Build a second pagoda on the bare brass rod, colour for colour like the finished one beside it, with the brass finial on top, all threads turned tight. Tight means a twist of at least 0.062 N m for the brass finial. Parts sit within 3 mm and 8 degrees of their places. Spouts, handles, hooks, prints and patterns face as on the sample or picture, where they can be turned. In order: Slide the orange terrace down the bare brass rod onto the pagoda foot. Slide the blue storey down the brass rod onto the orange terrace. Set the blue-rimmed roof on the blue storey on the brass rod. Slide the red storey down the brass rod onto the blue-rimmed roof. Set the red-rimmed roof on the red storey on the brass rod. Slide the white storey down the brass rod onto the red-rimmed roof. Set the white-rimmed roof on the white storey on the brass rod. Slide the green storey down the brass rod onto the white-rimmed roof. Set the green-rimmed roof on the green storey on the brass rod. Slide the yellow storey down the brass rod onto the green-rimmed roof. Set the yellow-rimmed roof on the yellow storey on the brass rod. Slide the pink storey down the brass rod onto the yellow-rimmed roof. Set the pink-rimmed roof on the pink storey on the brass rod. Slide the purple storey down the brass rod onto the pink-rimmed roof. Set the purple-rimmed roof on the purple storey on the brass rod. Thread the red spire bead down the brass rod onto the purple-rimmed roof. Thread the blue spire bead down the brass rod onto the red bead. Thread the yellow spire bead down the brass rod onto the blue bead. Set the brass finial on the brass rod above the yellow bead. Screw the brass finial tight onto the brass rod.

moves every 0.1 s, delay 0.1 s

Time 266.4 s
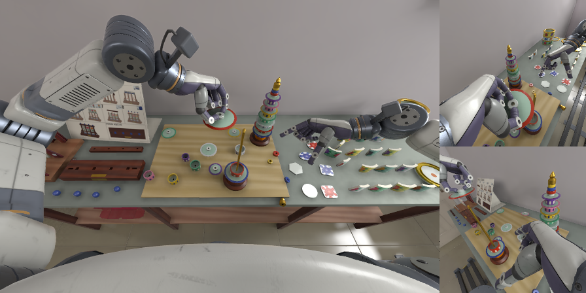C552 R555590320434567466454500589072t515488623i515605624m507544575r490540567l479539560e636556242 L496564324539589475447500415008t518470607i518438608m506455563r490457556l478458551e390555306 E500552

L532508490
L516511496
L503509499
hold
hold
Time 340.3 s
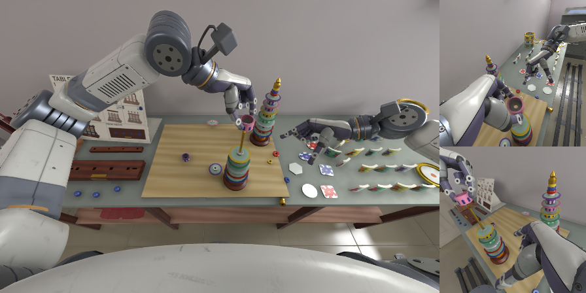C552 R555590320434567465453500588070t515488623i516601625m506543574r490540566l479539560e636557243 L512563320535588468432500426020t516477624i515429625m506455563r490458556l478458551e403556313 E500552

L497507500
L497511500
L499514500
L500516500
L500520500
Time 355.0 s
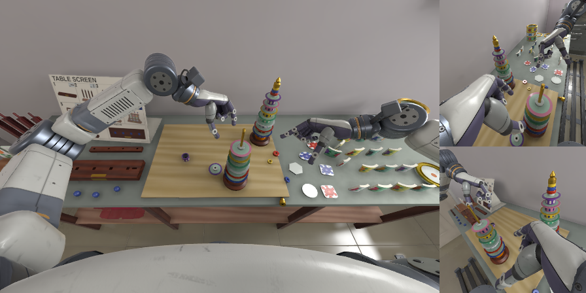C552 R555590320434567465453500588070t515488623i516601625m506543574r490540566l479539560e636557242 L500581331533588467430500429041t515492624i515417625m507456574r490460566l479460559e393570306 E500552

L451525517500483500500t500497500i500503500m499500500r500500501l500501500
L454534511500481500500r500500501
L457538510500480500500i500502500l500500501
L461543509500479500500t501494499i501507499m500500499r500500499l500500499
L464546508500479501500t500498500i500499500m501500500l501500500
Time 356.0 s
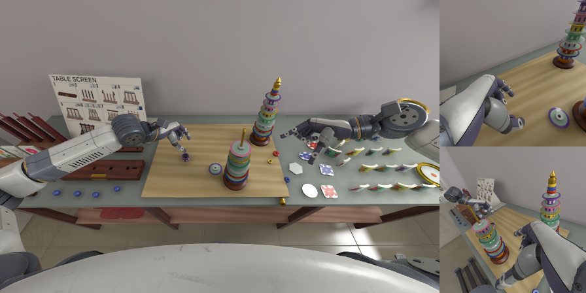C552 R555590320434567465453500589070t515488623i516601625m506543574r490540566l479539560e636557243 L460619345547588494488500401032t515486625i515421625m507456574r490460566l478461560e368578274 E500552

L486541503500490500500
L494531501
L497522501
L500511501
hold
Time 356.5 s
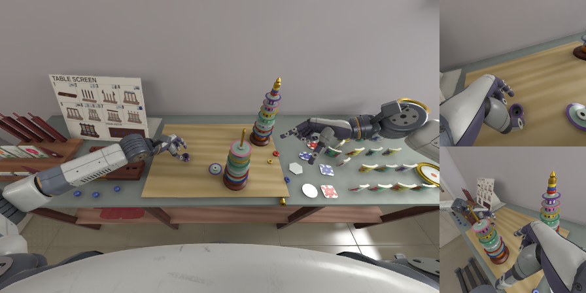C552 R555590320434567465453500588070t515488623i516601625m506543574r490540566l479539560e636557243 L455635347547588499499500400032t515486625i515421625m507456574r490460566l478461560e368585269 E500552

hold
hold
L500505499t500497500i500502500
L500510499t500492499i500507500m500500498r500500499l501500499
L500515499t500497499i500502500m499500500r500500501l501500500
L500515500t500492499i500507499m500500498r500500499l500500498
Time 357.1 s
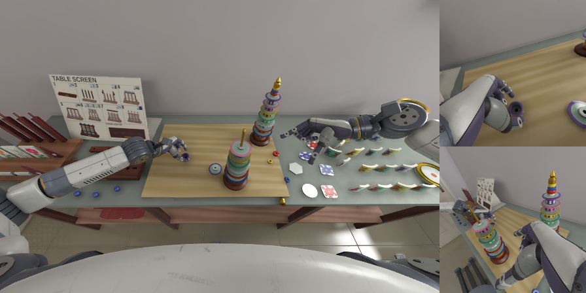C552 R555590320434567465453500588070t515488623i516601625m506543574r490540566l479539560e636557243 L455638346547588500499500400025t515481624i515425625m507456573r490460565l479461559e368586269 E500552

L500512500t500497500i500505500m500500501r500500501l500500501
L499508500i500504500l500500501
Lt500498501i500503501
Lt500497500i500504500
Lt500496500i499500500
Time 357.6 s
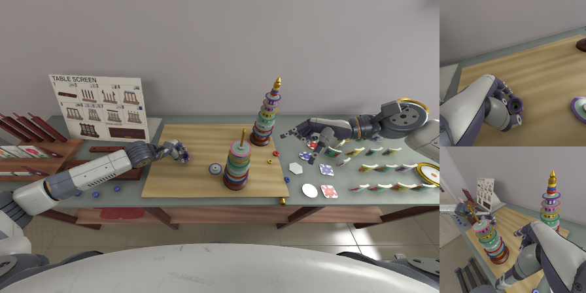C552 R555590320434567465453500588070t515488623i516601625m506543574r490540566l479539560e636557243 L455642346547588500499500400019t515477624i515430626m506457574r490460566l479461560e369588268 E500552

Li500504499l500500499
Lt500491498i501510498m500500498r500500497l500500498
Lt501487497i502516496m500500497l501500497
Lm500500497r500500497
L500497500t501485496i502515496m500500497r500500497l501499497
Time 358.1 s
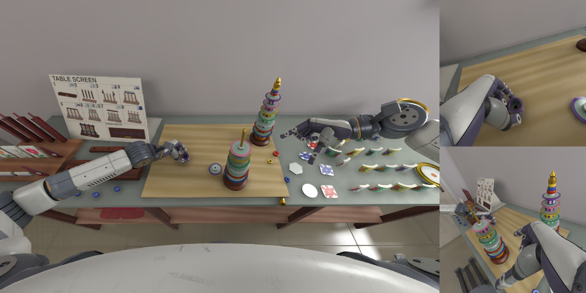C552 R555590320434567465453500588070t515488623i516601625m506543574r490540566l479539560e636557242 L455642346547588499499500400017t515476624i515432625m506456572r490460564l479461558e369588268 E500552

L501491500m500500497r500500497
L505481500500501500500m500500497r500500497l500500498
L511472498500503500500m500500497r500500497l500500498e499490508
L522467496500506500500e503491515
L535465493500510500500t502486497m500500497r500499497l500499498
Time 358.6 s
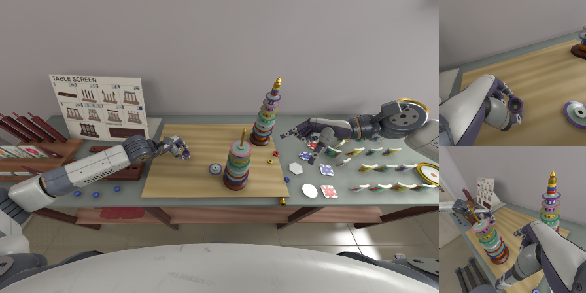C552 R555590320434567465453500588070t515488623i516601625m506543574r490540566l479539560e636557242 L457636346547588499498500400016t515475624i515432625m507456567r490460560l479460554e369586269 E500552

L545466491500513500500
L547465491500514500500
L545463492500514500500m500499498r500499499l500499499
L542459492500514500500
L538456492500514500500
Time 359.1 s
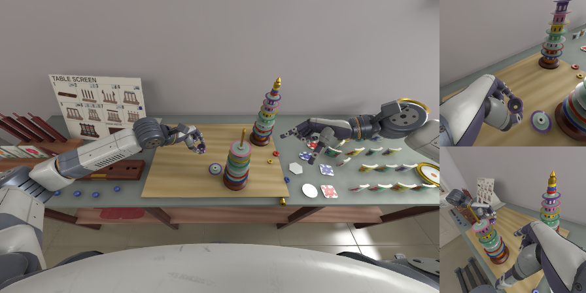C552 R555590320434567465453500588070t515488623i516601625m506543574r490540566l479539560e636557242 L478617341545588488475500403017t515475624i515432625m507456564r490459557l478459552e376585282 E500552

L534453492500514500500r499499499l500499499e520483532
L529450492500514500500e518478530
L525447493500514500500
L521447494500514500500
L519446494500514499500
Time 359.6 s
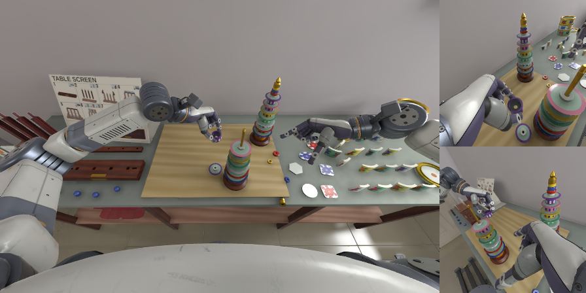C552 R555590320434567465453500588070t515488623i516601625m506543574r490540566l479539560e636557242 L492595337542589479455500411017t515475624i515432625m507455563r490458556l478458551e386577298 E500552

L518445494500514499500
L518444494500513500500
L521447490500513500500
L524451484500512500500
L525466476499509500500
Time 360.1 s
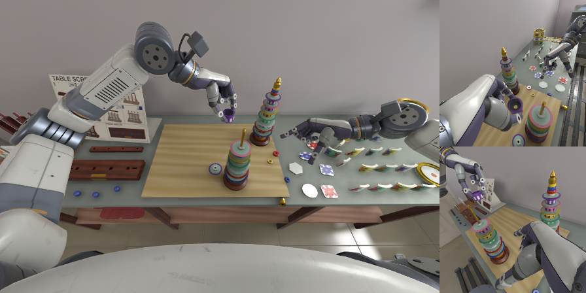C552 R555590320434567465453500588070t515488623i516601625m506543574r490540566l479539560e636557242 L501568333536589470436500423017t515475624i515432625m507455563r490458556l478458551e397564309 E500552

L525483468
L520501470e510493505
L512509481e505502502
L505510492500500499500e501505500
L501508498e499505499
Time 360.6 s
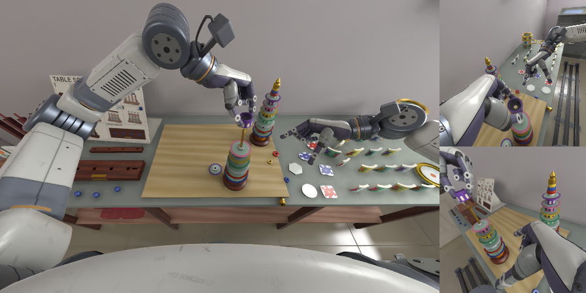C552 R555590320434567465453500588070t515488623i516601625m506543574r490540566l479539560e636557243 L512562321533588467430500429017t515475624i515432625m507455563r490458556l478458551e405558314 E500552

hold
hold
hold
L500503500501500502500
L499507500501500503500
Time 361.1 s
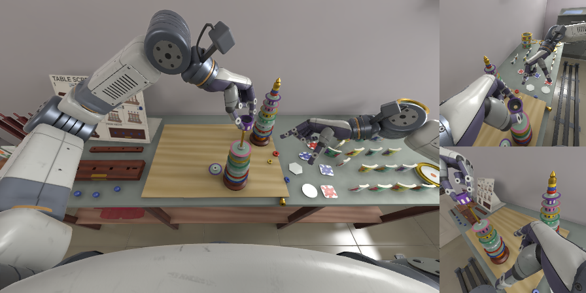C552 R555590320434567465453500588070t515488623i516601625m506543574r490540566l479539560e636557243 L512563320534588467430500429017t515475624i515432625m507455563r490458556l478458551e405560314 E500552

L499511500501500503500
L499515500
L500518500
L500522500
L500529500500498500500
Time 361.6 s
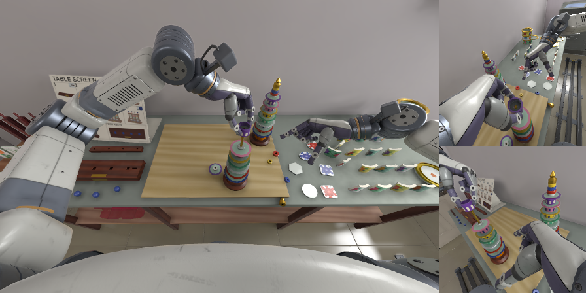C552 R555590320434567465453500588070t515488623i516601625m506543574r490540566l479539560e636557243 L512570320531590468430499429017t515475624i515432625m507455563r490458556l478458551e404562313 E500552

L499537500
L499534500500498500500
L499527500
L500515500500499500500
L500508500
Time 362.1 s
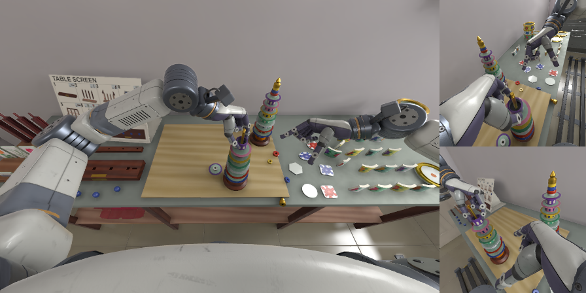C552 R555590320434567465453500588070t515488623i516601625m506543574r490540566l479539560e636557242 L511583320532590469432499427017t515475624i515432625m507455563r490458556l478458551e402570310 E500552

hold
L500501500
hold
hold
hold
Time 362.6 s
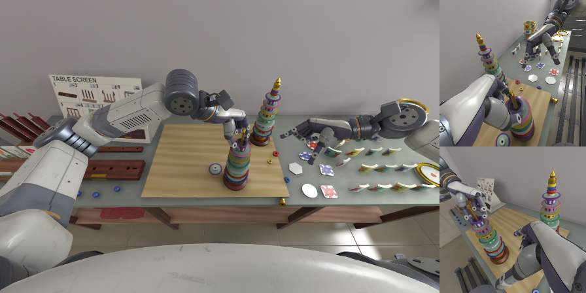C552 R555590320434567465453500588070t515488623i516601625m506543574r490540566l479539560e636557242 L511586320532590469432498427017t515475624i515432625m507455563r490458556l478458551e401572310 E500552

Lt500487497i502512497r500499500
Lt500497500i501500501m500500501
Lt499515502i499481502m500501505r500501502l501501501
Lt500528501i500471500m500500506r500502506l501502503
Lt501533498i500469497m500500506r500501506l501501505
Lt501523497m500500506r500501504l501502506
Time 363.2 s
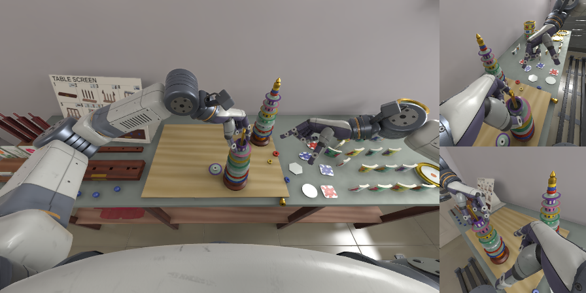C552 R555590320434567465453500588070t515488623i516601625m506543574r490540566l479539560e636557243 L511586320532590469432498427040t514489626i515413627m507456567r490459558l478459552e401572310 E500552

Li500492498m500501505r500500502
Lr500500502l500500502
Lr500500502l500500502
L498498502t500489501i500511501r500501503
L493496506t500484500
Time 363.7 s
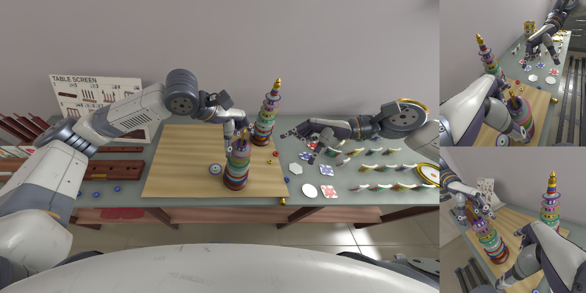C552 R555590320434567465453500588070t515488623i516601625m506543574r490540566l479539560e636557243 L511586320531590469432498427070t515512623i515395624m507457574r490459564l479461559e401572310 E500552

L484495514500498500500t500486498i500513499
L474497523500496500500t500489493i500513489
L471510523500492499500t500488485i500514483
L475531515500486499500t500490486i501510486
L482550506500481499500t501492492i501504496
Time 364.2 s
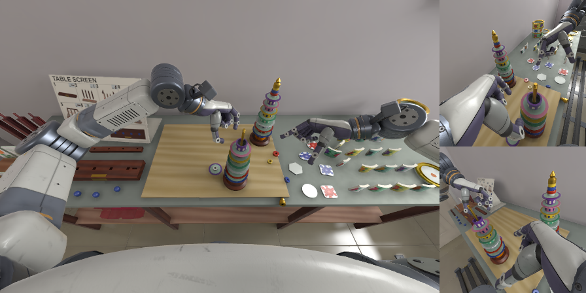C552 R555590320434567465453500588070t515488623i516601625m506543574r490540566l479539560e636557242 L503585328534590471436499423036t516489616i515419615m507457574r490460566l479461559e395571306 E500552

L486556502500479499500t501495496i501504498m500500499r500499499
L488556502500479499500t500498498i500502499m499500500r500499500
L488557502500479499500t500499498e491529477
L488557502501479499500t500499499i500503499
L488556502501480499500t500496499i501506498m500500498r500500498l500500498
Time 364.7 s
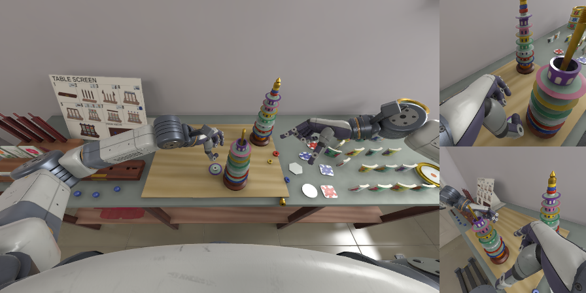C552 R555590320434567465453500589070t515488623i516601625m506543574r490540566l479539560e636557242 L495614331544589485469499405025t516481606i516425608m506457574r490459566l479461559e387585294 E500552

L490554501500483500500t500499500i500501499m501500500r500501500l500501500
L493548501500488500500i500498501r500500501l500500501
L496539501501493500500
L498528501
L499517500
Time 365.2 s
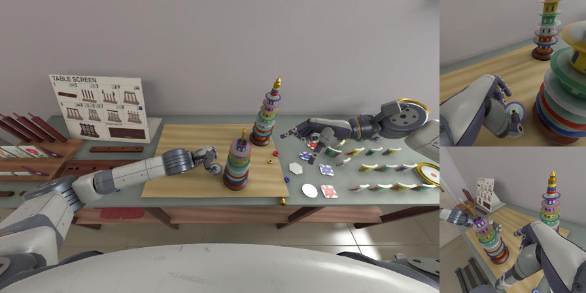C552 R555590320434567465453500588070t515488623i516601625m506543574r490540566l479539560e636557242 L492637332547588495490500400023t516480606i517426608m507457574r490460566l478461560e387599283 E500552

L500507500
L500502500
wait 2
L500505500t500499500i500502499e500499501
L499511500t500496499i500504498m500500499r500500498l501500498
L499515501t500499500i500502500m500500501r500500499l500500499
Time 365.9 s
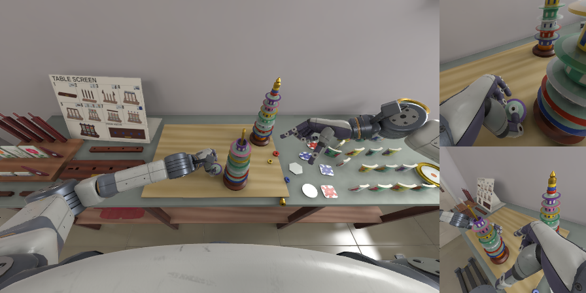C552 R555590320434567465453500588070t515488623i516601625m506543574r490540566l479539560e636557243 L492641332547588496490500400023t516480606i517427608m507457574r490459566l478461560e387601282 E500552

L500515500t500496500i500503500m500500499r500500498l500500498
L500512500t501497501i500504501m500500501r500500501l500500501
L500508500t501497500i501504500
Lt501497500i501505500
Li500505500
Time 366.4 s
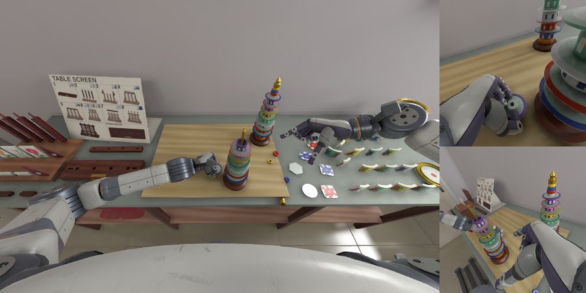C552 R555590320434567465453500588070t515488623i516601625m506543574r490540566l479539560e636557243 L491647332547588496490500400015t517475606i517433607m507457574r490460566l479461559e388603280 E500552

Lt500498500
Lt500497500
Lt500496500i500499500
Lt500499499i501502499m500500499
L500501500t500497499i501506498m500500497r500500497l500500497
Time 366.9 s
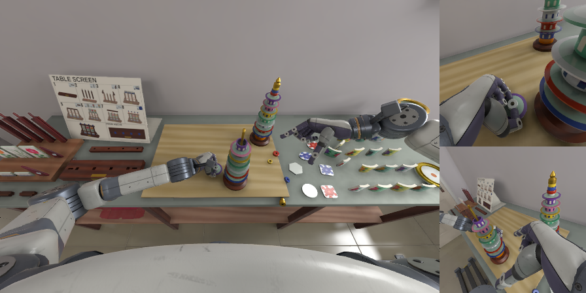C552 R555590320434567465453500588070t515488623i516601625m506543574r490540566l479539560e636557243 L491647332547588496490500400010t518471606i518436608m507457574r490460566l479461560e388603280 E500552

Lt500496498i501508497l501500497
Lt500498500i500504499m500500497r500500497
L500497500t500498499m500500497r500500497l501499498
L500491500i501504498m500500497l501500498
L501481502m500500497r500500497l500500498
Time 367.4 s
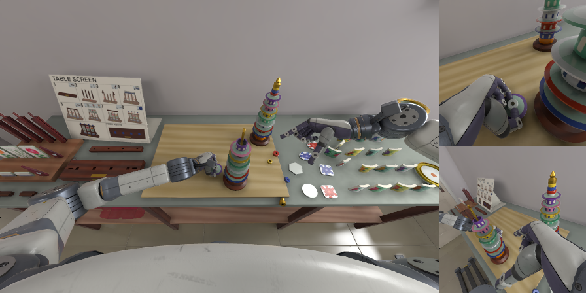C552 R555590320434567465453500588070t515488623i516601625m506543574r490540566l479539560e636557243 L491646332547588496490500400009t518471606i518437608m507457570r490460562l479460556e388603280 E500552

L502469505500502500500t500500499i501503498m500500497r500500497l500500498
L505458509500504500500m500500497e499479521
L507450515500507500500i500503499m500499498r500499498l500499499
L509447519500509500500t500497499i500504499l500499499
L509446520499510500500
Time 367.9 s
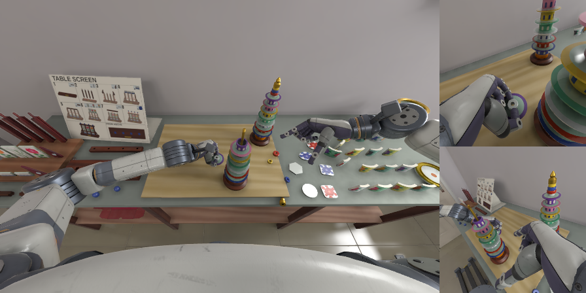C552 R555590320434567465453500588070t515488623i516601625m506543574r490540566l479539560e636557243 L493631335546588494486500401009t518471606i518437607m507456565r490459559l479460553e387596288 E500552

L509445518500510500500
L510443513500510500500
L510443508500510500500e508467523
L510442503500511500500e508466521
L510442498500510500500
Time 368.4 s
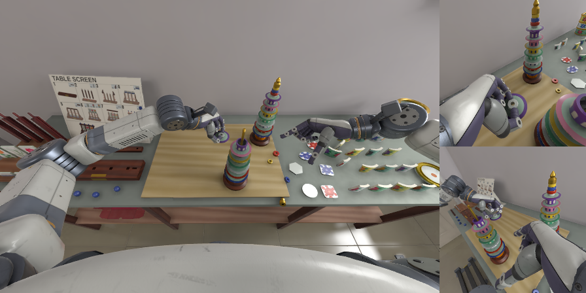C552 R555590320434567465453500588070t515488623i516601625m506543574r490540566l479539560e636557242 L497603342544588486469500405009t518470606i518437608m507456565r490459558l479459553e391581300 E500552

L510443493500510500500
L510443489500510500500
L510445486500510500500
L513450479500509500500
L518460470500507500500
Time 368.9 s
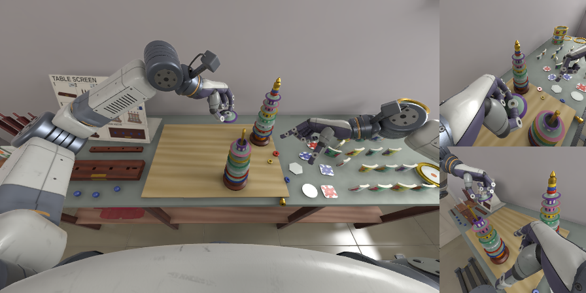C552 R555590320434567465453500588070t515488623i516601625m506543574r490540566l479539560e636557242 L503573337541589478452500413009t518470606i518437608m507456565r490459558l479459553e396566308 E500552

L522474462499505499500e517481511
L524490460
L519503467i501506498r500499500
L511511480i501505498
L504510493500500500500
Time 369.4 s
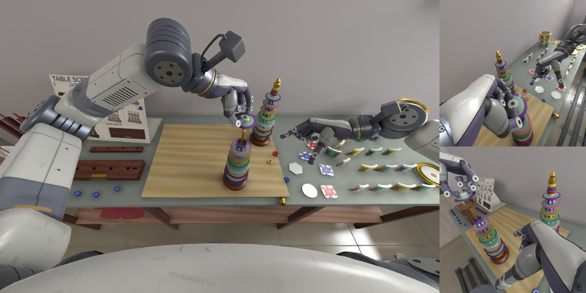C552 R555590320434567465453500588070t515488623i516601625m506543574r490540566l479539560e636557243 L512565321540588475447500415009t518470607i518437608m507456565r490458558l479459553e404559314 E500552

L501506498
hold
hold
hold
L499504501
L498509502
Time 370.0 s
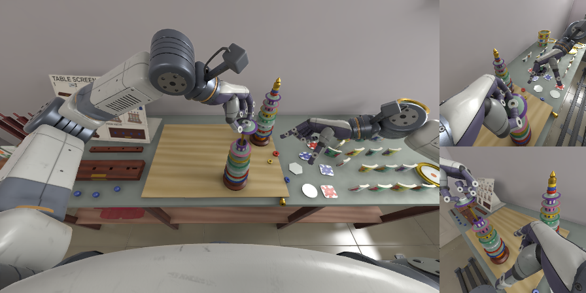C552 R555590320434567465453500588070t515488623i516601625m506543574r490540566l479539560e636557243 L513567319540588475447500415009t518470607i518437608m507456565r490458558l479459553e404560314 E500552

L498514501
L499516500
L499521500
L500525500
L500527500
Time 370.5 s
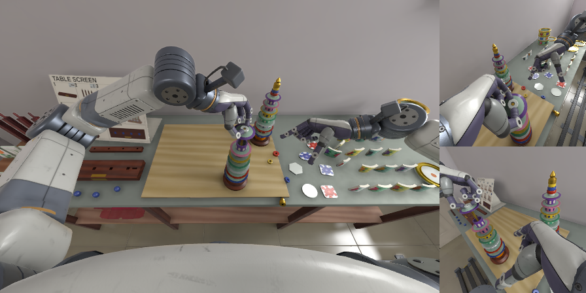C552 R555590320434567465453500588070t515488623i516601625m506543574r490540566l479539560e636557243 L512574320540588475447500416009t518470607i518437608m507456565r490458558l479459553e403565312 E500552

L500524500t500499499i501504498
L500516500i500501500
L500509500t500501500i500499500
Lt500504500i500497500
Lt499506501i499495499
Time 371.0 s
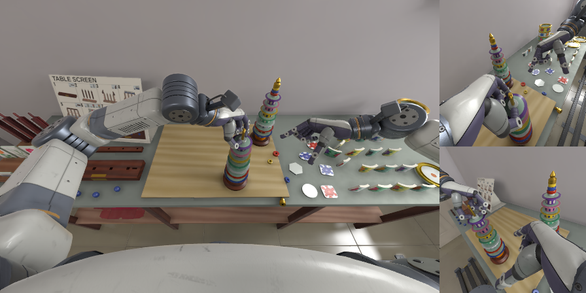C552 R555590320434567465453500588070t515488623i516601625m506543574r490540566l479539560e636557242 L513584320540588475446500416010t518471606i518436609m507456565r490458558l479459553e401571310 E500552

Lt499508501i499491500m500501504r500500502l500500502
Lt499504500i498491499m500500506r500500504
Lt499502499i499496500m500500506r500501504l501503503
Lt499501499i500501500m500500505r499500503l501502503
Ll500501503
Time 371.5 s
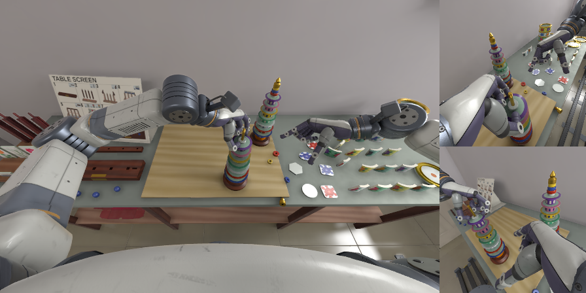C552 R555590320434567465453500588070t515488623i516601625m506543574r490540566l479539560e636557242 L512584320540588475447500415022t517478607i516426607m507456571r490459562l479460555e401571310 E500552

Lt500499500r500500502l500500502
R500502502501501500500t500512501i499489500 L498497501t500499500r500500502l500500502
R501506504501501499500 L495493503
R503513510501503497500t500513500i500490498 L485490509r500501501
R504522517501505495500t500510495i500490487 L472490516r500501501
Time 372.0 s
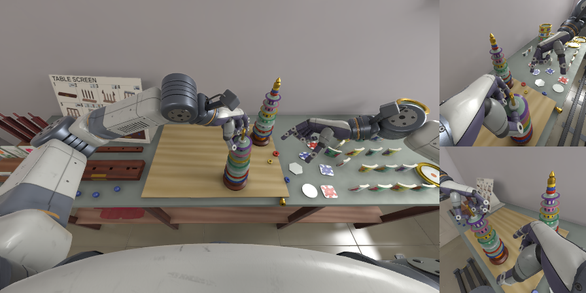C552 R555591320434567466454500589055t515497624i515592626m506543574r490540566l479539560e636558243 L512583320540588475447500415020t516478606i517429608m507457574r490459565l479461559e401571310 E500552

R505530523502507493500t500512489i501488483 L458495516498499497500
R506536528503508491500t501512484i501492486 L449504507495498492500e447508459
R507540531504508490500t500504491 L443514497493497488500e439513443
R507541531504509490500t500503495i500502500 L442518492492497486500e441511433
R508542531503509490500t499503498i500498499m500500499r500500499l500500499 L445519490492497486500e449505431
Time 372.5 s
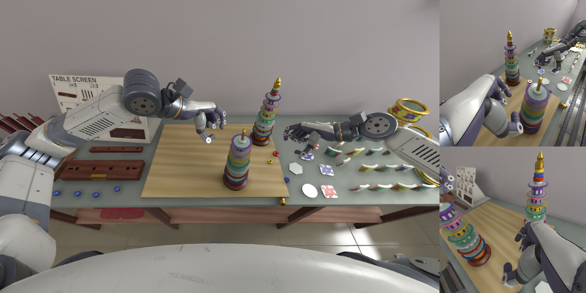C552 R558606332440576476464501593031t516515610i516577608m506543574r490540566l479539560e634569248 L492582324548583472449500414020t516478606i517429608m507457574r490460566l479461559e381572295 E500552

R508541531503509490500t500502497i500500499m499500500r500501500l500499500e491520517 L451517491492497487500e460497436
R507542531504509490500t500501500i501497498m500500499r500500499l500500499 L462514493494498490500
R507541529504509491500t500500499i500501500m500500501r500500501l500500501 L474509496496499493500
R506540523503507493500 L486506498498499496500
R505537516502505495500 L494503499
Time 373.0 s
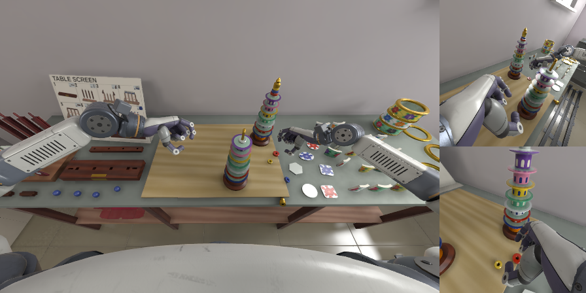C552 R562627348450586489479501598028t516516608i516576607m506543574r490540566l479539559e629580256 L471589321564568466452501412020t516478606i517429608m507457574r490460566l479461559e362571267 E500552

R502532509
R501523504r500500499l500500499
R501514501
R500506499500500499500
hold
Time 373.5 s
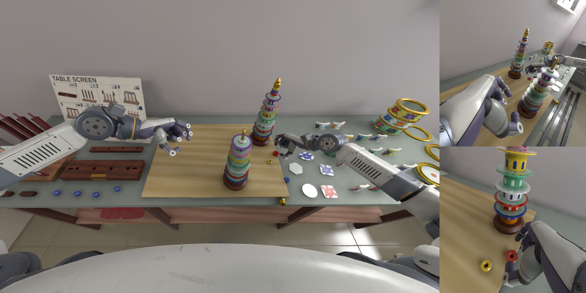C552 R564641353453588492483500599029t516517607i516578607m506543575r490540566l478539559e625587258 L469590320566567466453501412020t516478606i517429608m507457574r490460566l479461559e361571265 E500552

hold
hold
R500505500t500501500i500499500
R500510500t500504499i500496499m500500498r500500499
R500515499t501502500i500499500m500500499r500500501
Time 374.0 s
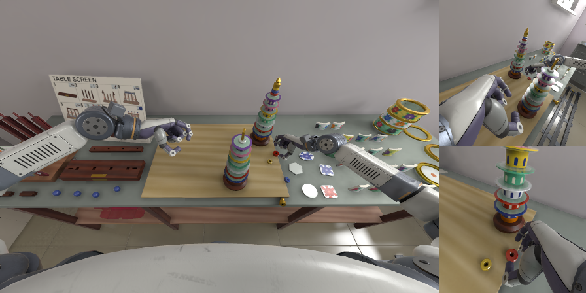C552 R564642352454588492483500599028t516517607i516577607m506543575r490540566l478539559e625587259 L469590320565567466453501412020t516478606i517429608m507457574r490460566l479461559e361571265 E500552

R500514499t501504499i501497499m500500499r500500499l501500499
R499512499t501503500i500496501m500500501r500500501l501500500
R500508500t500503500
R500504501t500502500i500496501l500500501
Ri501495500
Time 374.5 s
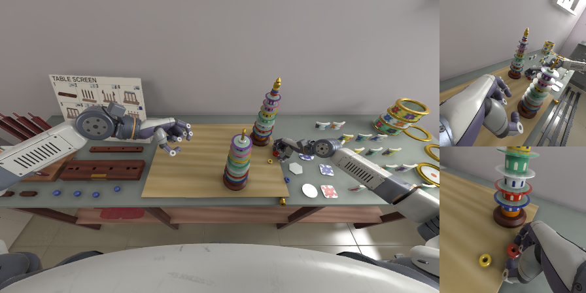C552 R564648352454588492483500599020t516522606i517572608m506543574r490540566l479539559e624590259 L469590320565567466453501412020t516478606i517429608m507457574r490460566l479461559e361571265 E500552

Rt501501500i501495500
Rt501503500i501495500
Rt500504500i500495500
Rt500499500i500499500
Rt500502499i500497498m500500499r500500498l500500499
Rt500506498i501494497m500500497r500500497l500500497
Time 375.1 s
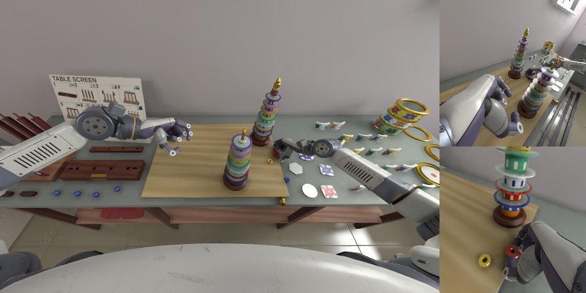C552 R563648352454588492483500599015t517524607i517566609m506543574r490540566l479539560e624590259 L469590320565567466453501412020t516478606i517429608m507457574r490460566l479461559e361571265 E500552

Rt500508498i501493497r500500497l501500497
R500497500i501493497m500500497r500500497l501501497
R500491499t501508497i502491496m500500497r500500497
R499481498m500500497r500500497l500500498
R496471495500498500500m500500497r500500497l500500498
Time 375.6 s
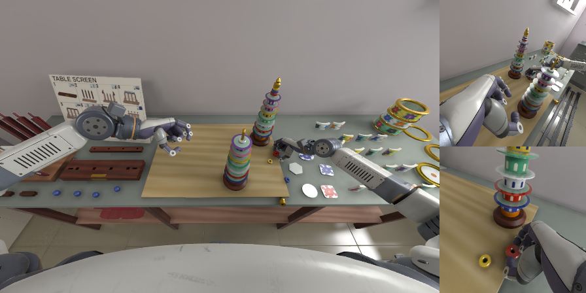C552 R563647352454588492483500599014t517526607i517566608m506544570r490540562l479540556e624589258 L469590320565567466453501412020t516478606i517429608m507457574r490460566l479461559e361571265 E500552

R491463489500495500500
R485458482500492500500t500507497m500500497r500501497l500501498
R481454478500490500500
R479454476500490500500m500500497l500501498
R479453475499489501500m500501498r499501499
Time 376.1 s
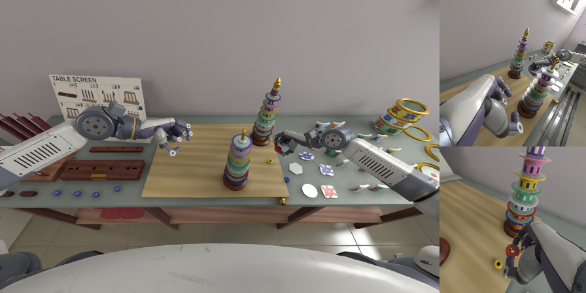C552 R558629346455589488474500597014t518526607i518566608m506544566r490541558l479541553e628582257 L469590320565567466453501412020t516478606i517429608m507457574r490460566l479461559e361571265 E500552

R479453475499489501500
R479454476500489500500
R479454476500489500500t499507497m500501499r500501499l500501499
R477453478500489500500
R475452481499488501500e496494519
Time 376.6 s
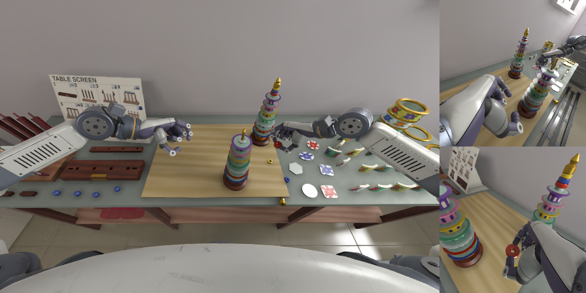C552 R549608335458589481459500591014t518526607i518566608m506545563r490541557l478541551e630575257 L469590320565567466453501412020t516478606i517429608m507457574r490460566l479461559e361571265 E500552

R472453485499488501500e491499528
R470453489499489500500
R468453492500489500500
R467454496500489500500
R465456497500489500500
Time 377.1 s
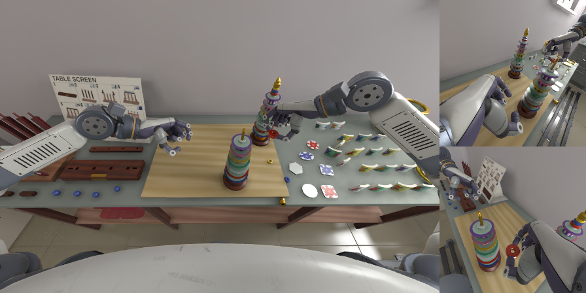C552 R536584327462588473443500582015t517526607i518566608m506545563r490542556l478542551e625574272 L469590320565567466453500412020t516478606i517429608m507457574r490460566l479461559e361571265 E500552

R463459495500490500500
R462469490500492500500
R462485484
R469500484
R482509489500500501500
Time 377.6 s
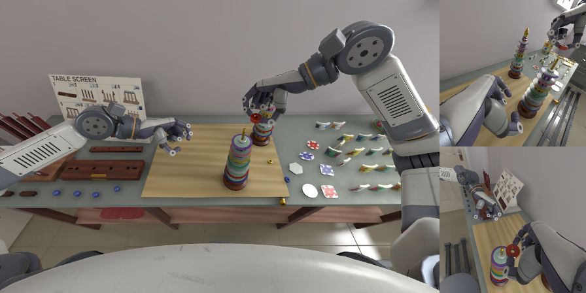C552 R516565322467589467430500571015t517526607i518566608m506545563r490542556l478542551e612571293 L469590320565567466453500412020t516478606i517429608m507457574r490460566l479461559e361571265 E500552

R493510496
R499507499
hold
L500500500
hold
